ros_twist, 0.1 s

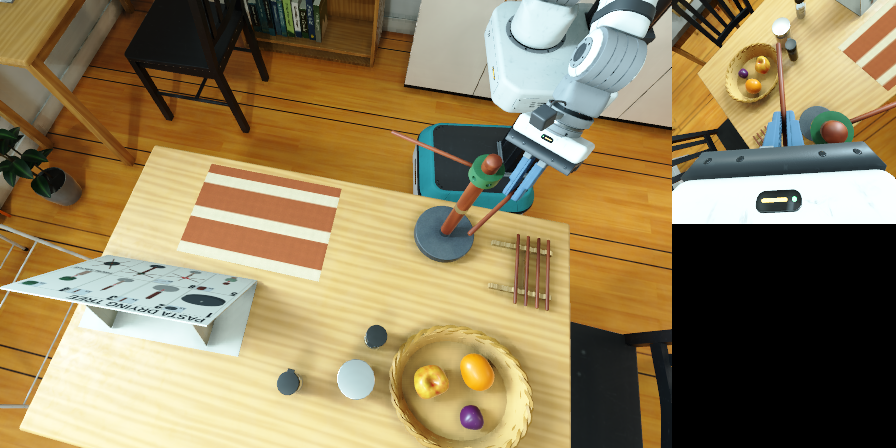R 273 623 1131, 25 47 -84, 69 -70 -18, 7. Base. Camera 552 942 1719, 4 -38 -93, -100 -6 -2

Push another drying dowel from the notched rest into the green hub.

twist: {linear: {x: 0.089, y: -0.022, z: 0.040}, angular: {x: 0.04, y: 0.02, z: -0.43}}
gripper: {position: 0.000}
cmd_vel: {linear: {x: 0.000, y: 0.000}, angular: {z: 0.00}}
